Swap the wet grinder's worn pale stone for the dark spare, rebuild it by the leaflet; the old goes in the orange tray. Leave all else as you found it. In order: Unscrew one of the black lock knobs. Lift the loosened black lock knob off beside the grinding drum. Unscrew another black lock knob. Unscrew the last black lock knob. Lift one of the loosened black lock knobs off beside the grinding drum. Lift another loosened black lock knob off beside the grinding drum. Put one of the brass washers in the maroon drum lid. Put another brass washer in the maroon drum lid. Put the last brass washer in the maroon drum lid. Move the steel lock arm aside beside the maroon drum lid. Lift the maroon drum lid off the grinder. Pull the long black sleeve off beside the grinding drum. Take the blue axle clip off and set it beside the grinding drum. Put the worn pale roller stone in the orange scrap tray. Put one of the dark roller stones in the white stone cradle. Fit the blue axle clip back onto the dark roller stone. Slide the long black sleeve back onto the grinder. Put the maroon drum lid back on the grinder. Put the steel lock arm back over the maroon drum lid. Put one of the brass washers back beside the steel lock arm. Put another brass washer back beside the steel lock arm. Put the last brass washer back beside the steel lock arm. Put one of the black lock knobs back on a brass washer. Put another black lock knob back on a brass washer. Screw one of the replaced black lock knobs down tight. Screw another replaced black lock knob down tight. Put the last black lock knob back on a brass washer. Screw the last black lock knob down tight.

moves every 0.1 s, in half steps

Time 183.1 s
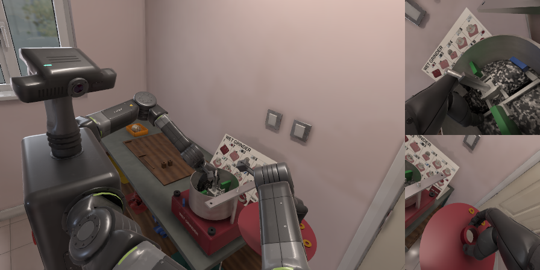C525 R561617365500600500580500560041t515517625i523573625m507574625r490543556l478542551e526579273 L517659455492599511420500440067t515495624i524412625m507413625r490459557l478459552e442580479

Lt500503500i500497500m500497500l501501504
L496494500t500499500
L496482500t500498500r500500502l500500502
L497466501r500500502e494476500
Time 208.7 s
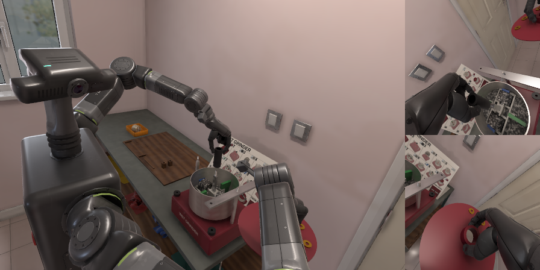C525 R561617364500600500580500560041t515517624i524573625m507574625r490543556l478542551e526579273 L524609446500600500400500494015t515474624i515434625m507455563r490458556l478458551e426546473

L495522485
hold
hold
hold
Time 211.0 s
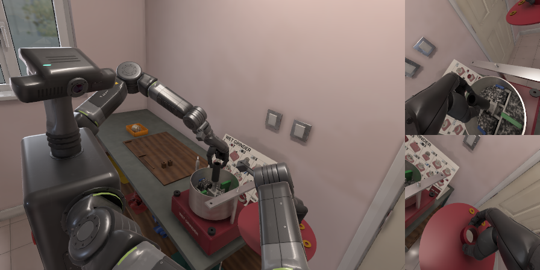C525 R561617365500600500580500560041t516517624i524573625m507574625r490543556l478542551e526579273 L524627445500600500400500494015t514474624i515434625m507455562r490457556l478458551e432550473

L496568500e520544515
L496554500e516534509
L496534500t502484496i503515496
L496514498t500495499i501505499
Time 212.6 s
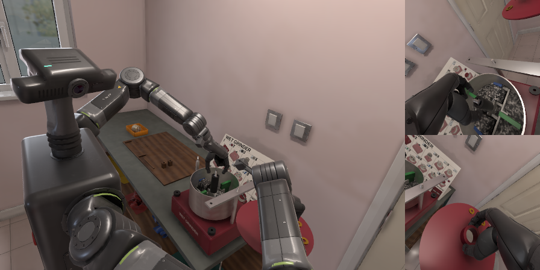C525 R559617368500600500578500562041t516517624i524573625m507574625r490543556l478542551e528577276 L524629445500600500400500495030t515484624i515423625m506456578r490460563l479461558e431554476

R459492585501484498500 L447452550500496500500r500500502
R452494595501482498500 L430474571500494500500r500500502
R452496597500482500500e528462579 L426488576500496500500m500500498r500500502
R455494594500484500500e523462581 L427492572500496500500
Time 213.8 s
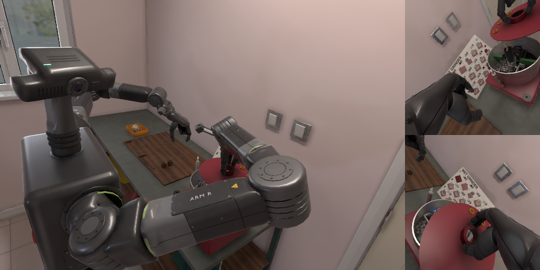C525 R531616429500600500549500587041t516517624i524573625m507574625r490543556l478542551e538561331 L481620488501600500401501484029t515484624i515423625m506456574r490460566l478461560e378569489

R457502588500482500500e485504589 L487496512
R468518567503486499500e489512569
R483538536t501530492e497518540
R493534512502498501500
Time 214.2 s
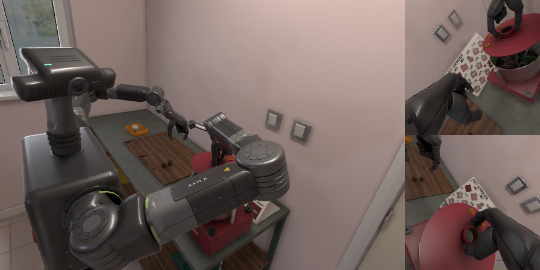C525 R524621445500600500540500592041t515517624i524573625m507574625r490543556l478542551e536563346 L479619490500600500401500484029t515484624i515423625m506456574r490460566l478461560e377570489

R498514499
hold
hold
hold
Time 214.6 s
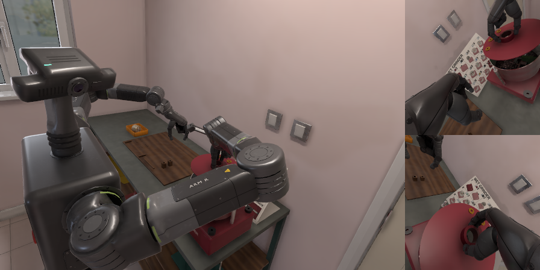C525 R523623445500600500540500592041t514517624i524573625m507574625r490543556l478542551e536564347 L479619490500600500401500484029t515484624i515423625m506456574r490460566l478461560e377570489

hold
R502498496
R502498494 L502496494
hold
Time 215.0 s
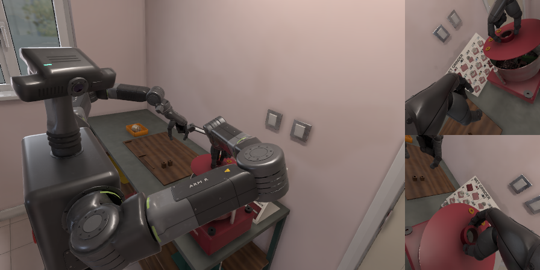C525 R524623445500600500540500592041t514517624i524573625m507574625r490543556l478542551e536564347 L479619490500600500401500484029t515484624i515423625m506456574r490460566l478461560e377570489

hold
L500498496
Rt504530492
R499500497
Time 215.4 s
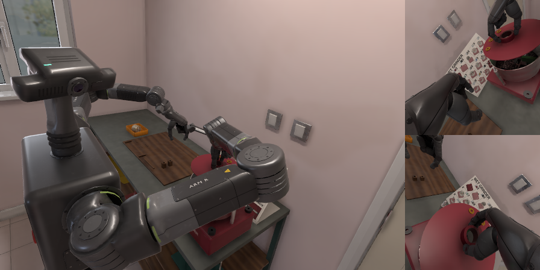C525 R524623445500600500540500592041t515517624i524573625m507574625r490543556l478542551e536564347 L480619490500600500401500484029t515484624i515423625m506456574r490460566l478461560e377570489

R499516497
R499534497
R499540497501500498500
R501534498
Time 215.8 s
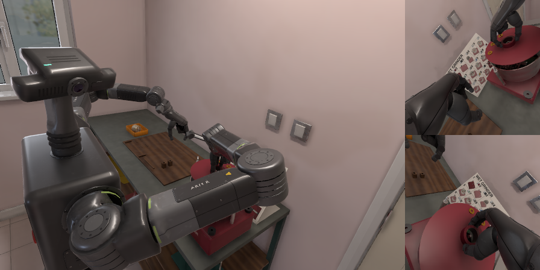C525 R524629445500600500540500592041t515517624i524573625m507574625r490543556l478542551e537567348 L480619490500600500401500484029t515484624i515423625m506456574r490460566l478461560e377570489

R502520496
R502506496
R499498497
R498498499
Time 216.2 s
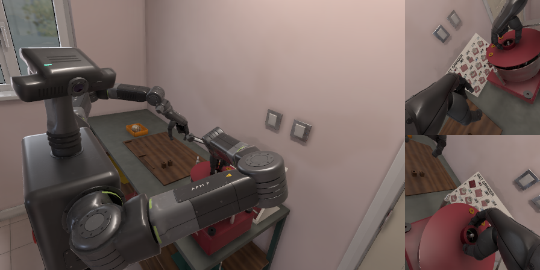C525 R524633445501600500540500592041t515517624i524573625m507574625r490543556l478542551e537569348 L480619490500600500401500484029t515484624i515423625m506456574r490460566l478461560e377570489

R496500498
R495500496
R499498493
R501498492
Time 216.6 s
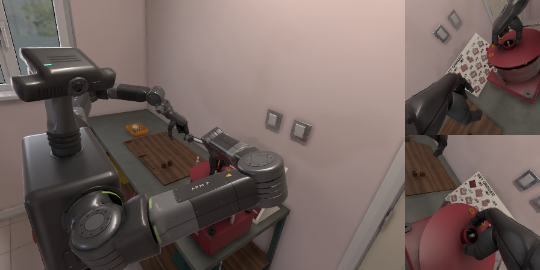C525 R523633445501600500540500592041t515517624i524573625m507574625r490543556l478542551e537569348 L480619490500600500401500484029t515484624i515423625m506456574r490460566l478461560e377570489

R503500493
R504500495
R503498499
R501498503 L499498497
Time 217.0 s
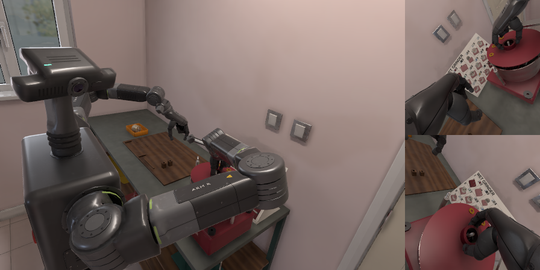C525 R524634445501600500540500592041t515517624i524573625m507574625r490543556l478542551e537570348 L480619490500600500401500484029t515484624i515423625m506456574r490460566l478461560e377570489

R497498501
R496498498
R497498497
R498498495
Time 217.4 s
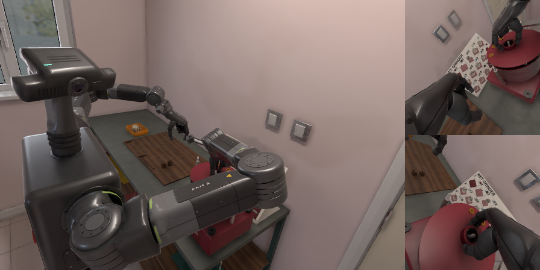C525 R524634446501600500540500592041t515517624i524573625m507574625r490543556l478542551e537570348 L480619490500600500401500484029t515484624i515423625m506456574r490460566l478461560e377570489

R500498494
hold
hold
R499500497
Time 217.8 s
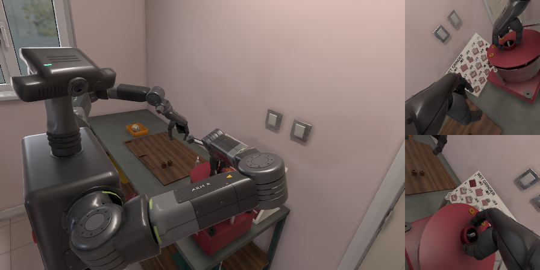C525 R524634445501600500540500592041t515517624i524573625m507574625r490543556l478542551e537570348 L480619490500600500401500484029t515484624i515423625m506456574r490460566l478461560e377570489

R499510497e498500504
R499520497
R499520497
R499518497t501523496i498489498m500489497
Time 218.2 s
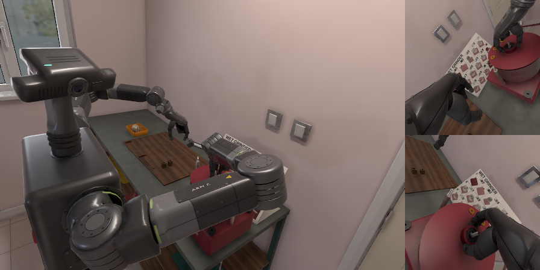C525 R524639445501600500540500592041t515517624i524573625m507574625r490543556l478542551e537571349 L480619490500600500401500484029t515484624i515423625m506456574r490460566l478461560e377570489

R500510496502502501500t500508499i499496499m500496499
Rt500499500i500501500m500501500
R500496496500502500500t500499500i500501500
Rt500499500i500502500m500502500
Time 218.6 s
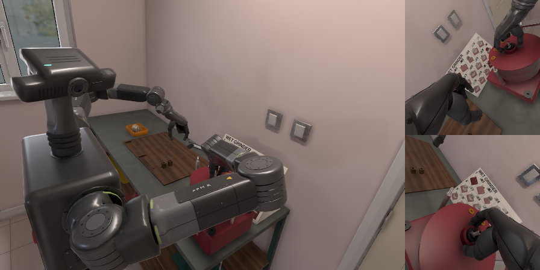C525 R524639445500600500541500591046t515514625i524575625m507576626r490543556l478542551e538572349 L480619490500600500401500484029t515484624i515423625m506456574r490460566l478461560e377570489

Rt500498500i500502500m500502500
R499498497t500496500i500506500m500506500r500499501l500499501
Rt500492500i500510500m500509500r500500503l501497503
Rt500494500r500499504l500499504
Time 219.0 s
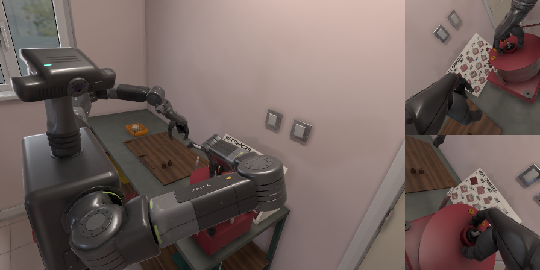C525 R524639445500600500541500591058t515509625i524582626m507583626r490542558l478540552e538572349 L480619490500600500401500484029t515484624i515423625m506456574r490460566l478461560e377570489

Rt500497500r501497505l501498504
R499490497r500498506l501499505
R499474497l501499504
R502454496t500505500i500495500m500495500r500500504l500500504
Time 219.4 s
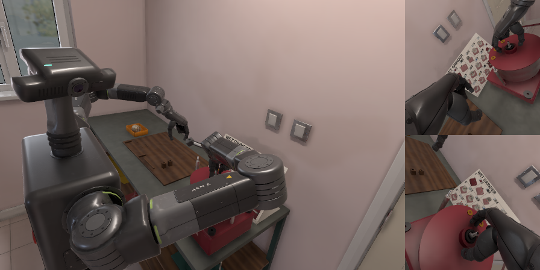C525 R524636445500600500541500591063t515508625i524585625m507585626r490540564l479539558e537571349 L480619490500600500401500484029t515484624i515423625m506456574r490460566l478461560e377570489

R503436493500498500500t500509500e495466487
R512434481500484500500t500504500i500495500m500495500
R526458463500458500500t500504500i500495500m500495500
R538480449500440500500t500499500i500499500m500499500
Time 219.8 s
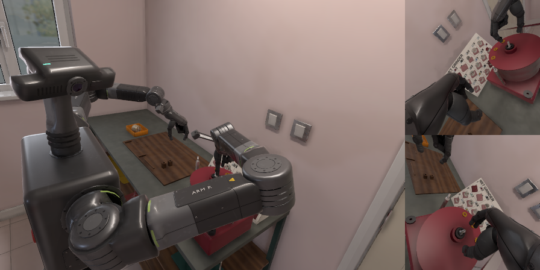C525 R527625440501600500521500598050t515514625i524579625m507579626r490540566l478539560e539567341 L479620490500600500401500484029t515484624i515423625m506456574r490460566l478461560e377570489

R542488444500434500500t500506499i500497500m499497499r500500499l501500499
R543488442500432500500t500501500m500498500r499500500l501500500e522566446
R544488440500428500500t500504500i500497500m500497500r500501500e519584460
R549490434500420500500t501513498i499492499m500492499r500501498l500500498e512574477
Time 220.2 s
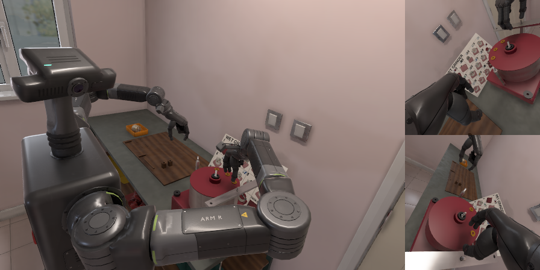C525 R537623428501600500469500595044t515517625i524576625m507576625r490540566l479539559e543581329 L480620490500600500401500484029t515484624i515423625m506456574r490460566l478461560e377570489

R545498438500426500500t500501500i500499500m500499500r500500501l500500501e505542493
R531514456500448500500m500502500r500500501l500500501e502524505
R517522475498470499500l500500501
R506514490498488499500i500502500m500502500
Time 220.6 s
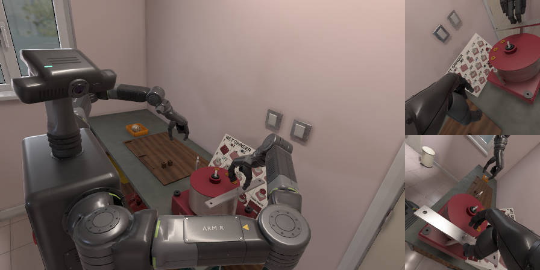C525 R544626420500600501439500579043t515518624i524575625m506576625r490540566l479539560e544588328 L480619490500600500401500484029t515484624i515423625m506456574r490460566l478461560e377571489

hold
hold
hold
hold
R499520497
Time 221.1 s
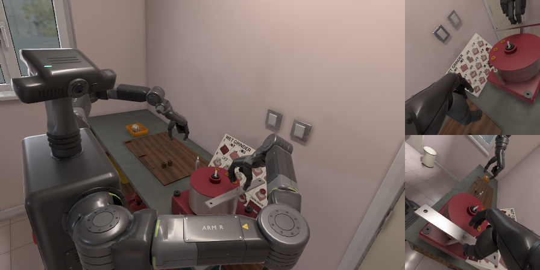C525 R544626420500600500439500579044t515518624i524576625m506576625r490540566l479539560e544588328 L480619490500600500401500484029t515484624i515423625m506456574r490460566l478461560e377571489

R497540497500502500500
R497542497
R499530497500502500500
R499516497
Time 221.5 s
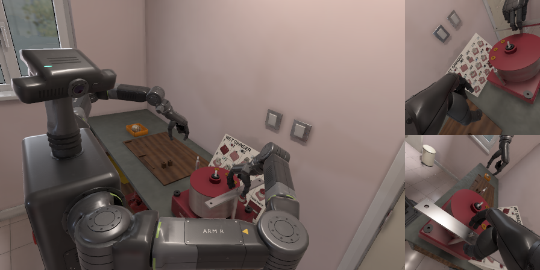C525 R543634420500600500440500580044t515518624i524576625m506576625r490540566l479539560e544593328 L480619490500600500401500484029t515484624i515423625m506456574r490460566l478461560e377571489

hold
hold
Rt500504500i500497500m500497500
Rt500506500i500495500m500495500
Ri500495500
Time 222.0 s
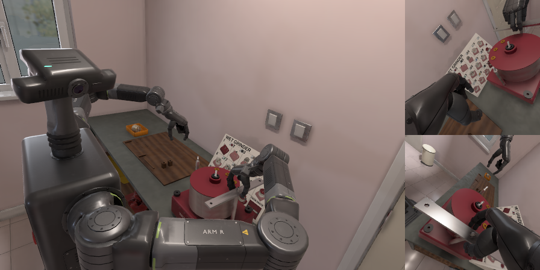C525 R543635420500600500440500580036t515522624i524573625m506573625r490540566l479539560e544593327 L480619490500600500401500484029t515484624i515423625m506456574r490460566l478461560e377571489

Rt500505500i500495500m500495500
Rt500504500i500495500m500495500
Rt500501500i500495500m500495500
Rt500499500i500498500m500495500
Rt500507498i500497499m500498499r500500499
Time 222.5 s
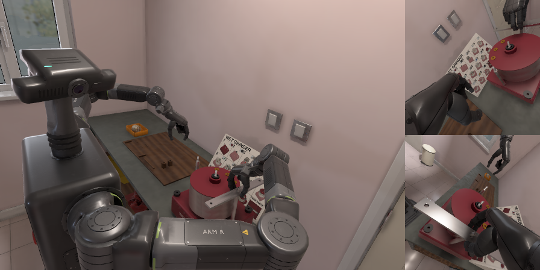C525 R543635420500600500440500580030t515523625i524568626m507567626r490540566l479539560e544593327 L480619490500600500401500484029t515484624i515423625m506456574r490460566l478461560e377571489

Rt502519495i499493498m500494497r500500497l500500498
Rt503529491i498489497m499490496l501500497
Rt503529490i498487496m499488495r500500497
Ri498486496m499487495r500500497l501501497
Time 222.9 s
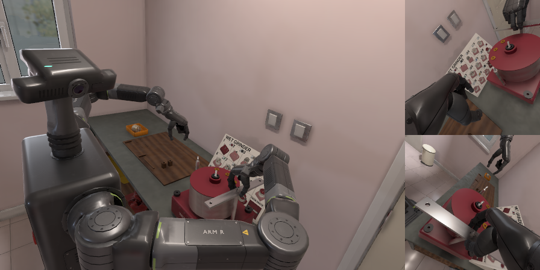C525 R543635420500600500440500580026t515527624i523568625m506568625r490540563l479539557e544593327 L480619490500600500401500484029t515484624i515423625m506456574r490460566l478461560e377571489

Rr500500497
Rr500500497l500500498
Rt502527491r500500497l500500498
hold
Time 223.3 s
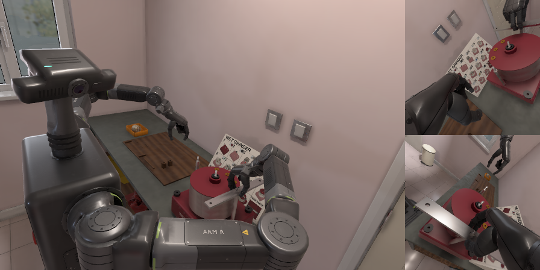C525 R543635420500600500440500580026t515527624i523568625m506568625r490540560l479540554e544593327 L480619490500600500401500484029t515484624i515423625m506456574r490460566l478461560e377571489

Rr500501497l500501498
hold
R498496499
Rr499501499l500501499
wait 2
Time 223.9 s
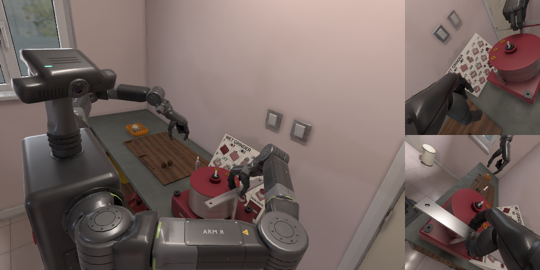C525 R543635420500600500440500580026t515526624i523568625m506568625r490542557l478541552e544593328 L480619490500600500401500484029t515484624i515423625m506456574r490460566l478461560e377571489

R499486497r500501499l500501499
R497472497
R499456497
R496450500500504500500
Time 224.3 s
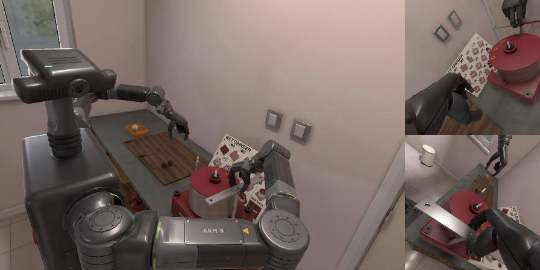C525 R543630420500600500440500580026t515527624i523568625m506568625r490543556l478542551e544591328 L480619490500600500401500484029t515484624i515423625m506456574r490460566l478461560e377571489

R489456511500522500500e499470497
R480468522500544500500e498468488
R472484532500562500500e499470493
R465496538500572500500e497466503
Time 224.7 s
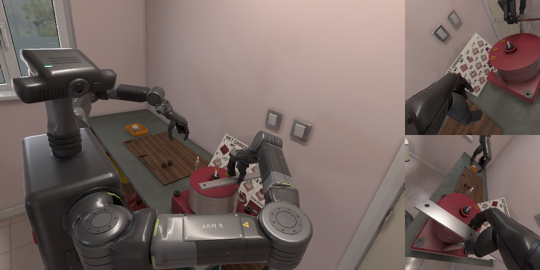C525 R541624424500600499460501592026t515527624i523568625m506568625r490543556l478542551e544585327 L480620490500600500401500484029t515484624i515423625m506456574r490460566l478461560e377570489

R464496541502576501500e494454515
R464502539500576500500
R465496542501578498500
R464498541501578498500
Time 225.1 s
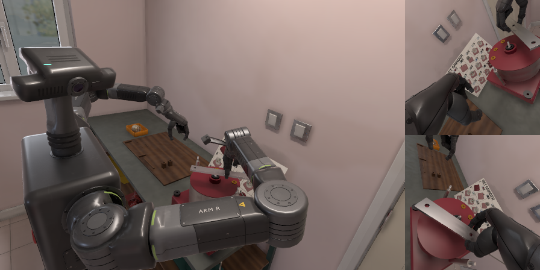C525 R532624434500600499522501597026t515527624i523568625m506568625r490543556l478542551e542575333 L480619490500600500401500484029t515484624i515423625m506456574r490460566l478461560e377570489

R464498541502580501500
R466500540502578501500
R471506534501566498500e465474585
R480512522501548498500
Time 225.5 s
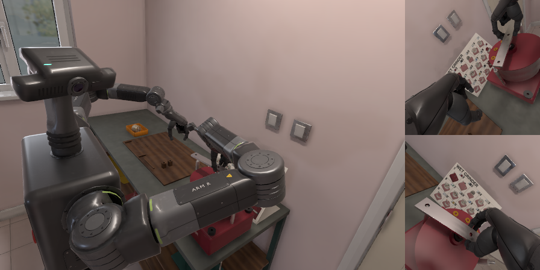C525 R525625443500600500570500571026t515527624i523568625m506568625r490543556l478542551e536568351 L480620490500600500401500484029t515484624i515423625m506456574r490460566l478461560e377570489

R489508511500528500500
hold
R500498496
hold
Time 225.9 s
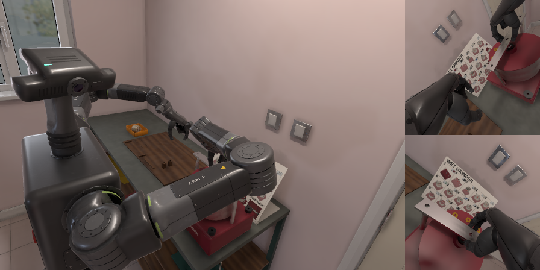C525 R524627445500600500579500562026t515527624i523568625m506568625r490543556l478542551e534568356 L480619490500600500401500484029t515484624i515423625m506456574r490460566l478461560e377570489

hold
R499502497501500503500
R502508496
R504506495501500503500
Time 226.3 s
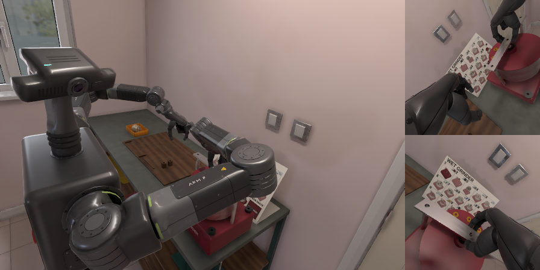C525 R524628445499600500579501562026t515527624i523568625m506568625r490543556l478542551e534569356 L479619490500600500401500484029t515484624i515423625m506456574r490460566l478461560e377570489

hold
hold
R498498499
R496498498
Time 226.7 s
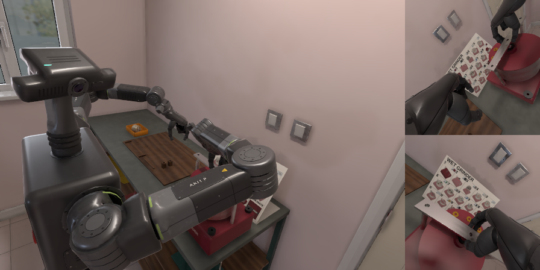C525 R524628445498600500579501562026t515527624i523568625m506568625r490543556l478542551e534570355 L480619490500600500401500484029t515484624i515423625m506456574r490460566l478461560e377570489

R495498496
R499498493
hold
R502498494
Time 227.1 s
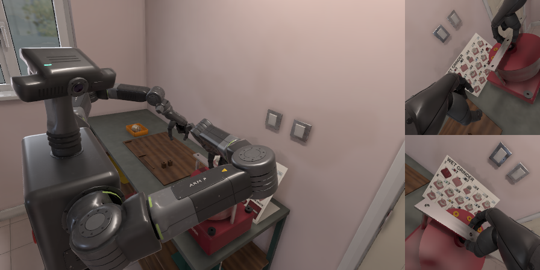C525 R524629445498600500579501562026t515527624i523568625m506568625r490543556l478542551e535570355 L480619490500600500401500484029t515484624i515423625m506456574r490460566l478461560e377570489

R502500496
hold
R500498500
hold
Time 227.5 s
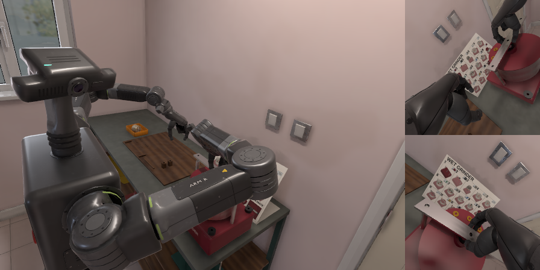C525 R524629445498600500579501562026t515527624i523568625m506568625r490543556l478542551e535570355 L480619490500600500401500484029t515484624i515423625m506456574r490460566l478461560e377570489

R498498499
R497498497
R496498494
hold
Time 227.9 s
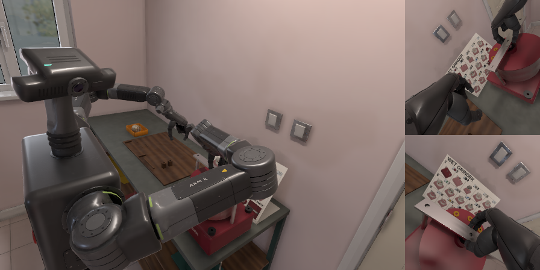C525 R524629445498600500579501562026t515527624i523568625m506568625r490543556l478542551e535570356 L480619490500600500401500484029t515484624i515423625m506456574r490460566l478461560e377570489

R500498496
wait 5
R500498496
hold
hold
R500496496
hold
R500498496
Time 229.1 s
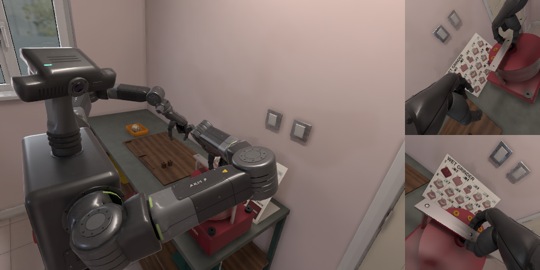C525 R524630444498600500579501562026t515527624i523568625m506568625r490543556l478542551e535570355 L480619490500600500401500484029t515484624i515423625m506456574r490460566l478461560e377570489

R499508497
R499520497
R499522497
R499518497t502522494i499488497m500489496
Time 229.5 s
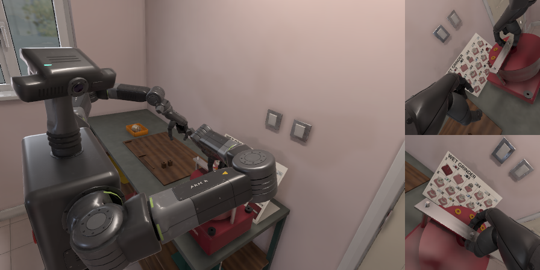C525 R524634445498600500579501562026t515527624i523568625m506568625r490543556l478542551e535572356 L480619490500600500401500484029t515484624i515423625m506456574r490460566l478461560e377570489

R500510496t500508498i500495499m500496499
R500502496500502500500t500499500i500501500m500501500
hold
Rt500499500i499502500m500502500
Rt500498500i500502500m500502500
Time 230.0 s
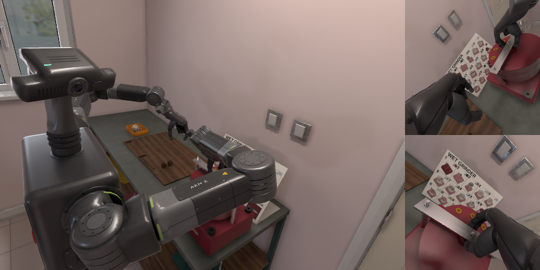C525 R524635444498600500579501561030t515524624i523570625m506570625r490543556l478542551e535573356 L479619490500600500401500484029t515484624i515423625m506456574r490460566l478461560e377570489

Rt500494500i500505500m500505500r500500501l500500501
Rt500492500i500508500m500508500r500500503l501498503
R499492497t500494500i500508500m500509500r500499503l501498506
R499480497i500502500r500498507l500499503
